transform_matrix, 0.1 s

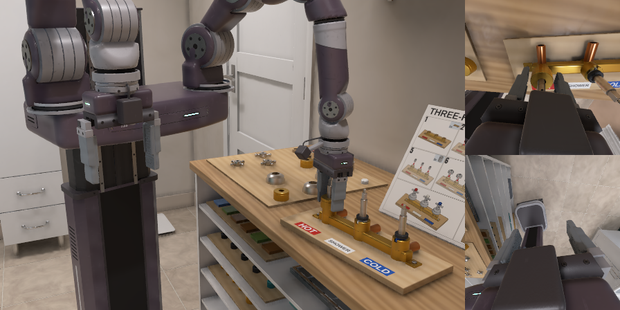R 358 -206 260, 0 0 -100, 0 -100 0, 94. L 374 302 71, -1 0 -100, 93 -36 -1, 53. Base. Camera 1013 -526 491, -74 61 -29, 64 77 -1
right matrix: 1.000 0.000 -0.002 0.358 0.000 -1.000 -0.001 -0.206 -0.002 0.001 -1.000 0.260; gripper: 0.094
left matrix: 0.361 0.933 -0.005 0.374 0.933 -0.361 0.000 0.302 -0.001 -0.005 -1.000 0.071; gripper: 0.053
base: 0.000 0.000 0.000

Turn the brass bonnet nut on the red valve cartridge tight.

right matrix: 1.000 0.000 -0.002 0.359 0.000 -1.000 -0.001 -0.206 -0.002 0.001 -1.000 0.260
left matrix: -0.109 0.994 -0.006 0.374 0.994 0.109 -0.003 0.302 -0.002 -0.007 -1.000 0.071
